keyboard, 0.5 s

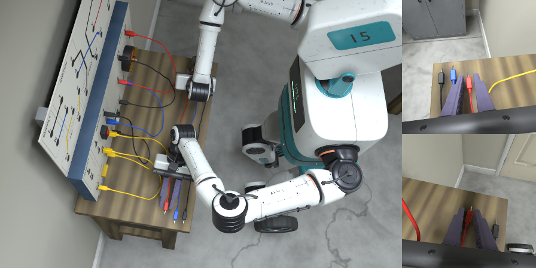R 72 1428 764, -5 76 65, 100 9 -3, 22. L -4 1430 294, -17 76 -63, -98 -9 16, 21. Camera 1464, 7 93 35, 100 -7 0

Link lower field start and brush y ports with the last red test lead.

R> f14 L> f15
